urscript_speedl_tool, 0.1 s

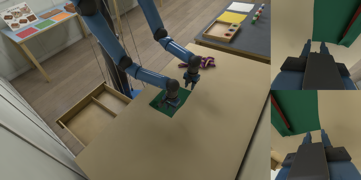R 119 835 561, 0 100 0, 75 1 -66, 36. L 280 836 743, 0 100 0, -75 0 67, 34. Base. Camera 1698, -9 74 67, 99 13 0

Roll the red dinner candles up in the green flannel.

speedl(in_tool([0.016, -0.011, 0.092, 0.00, 0.00, 0.00]), a=5) # right
rq_move(158) # right
speedl(in_tool([-0.010, 0.031, 0.092, 0.00, 0.00, 0.00]), a=5) # left
rq_move(162) # left
set_base([0.000, 0.000, 0.00])
